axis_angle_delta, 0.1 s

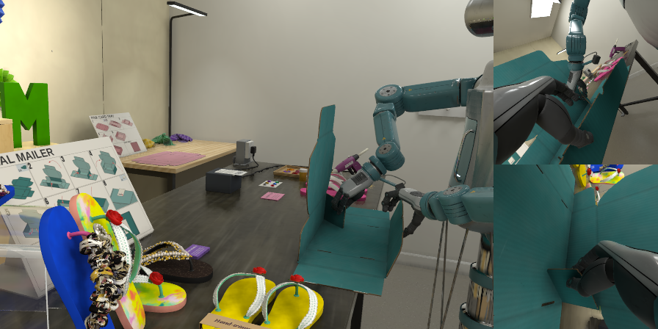R 440 -21 959, 41 -29 -86, 59 81 1, 0, tips 15 39 123, 22 51 126, 6 50 124. L 273 141 997, 38 -44 -82, -54 61 -58, 67, tips 13 -6 124, 21 -88 125, 4 -88 125. Base. Camera 294 1310 1337, 32 -93 -19, -94 -33 4

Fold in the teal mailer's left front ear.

right position: -0.1 -0.3 -1.0; rotation: -0.11 0.99 0.00 1.0; thumb: 0.5 3.3 -1.8; index: -0.4 -2.7 -1.5; middle: -0.1 -0.9 -0.5
left position: -1.0 4.2 -0.9; rotation: -0.01 -0.13 0.99 2.4; gripper: 6.8; thumb: 0.1 0.1 0.0; index: 0.0 -0.1 0.0; middle: 0.0 0.0 0.0
base: 0.0 0.0 0.0
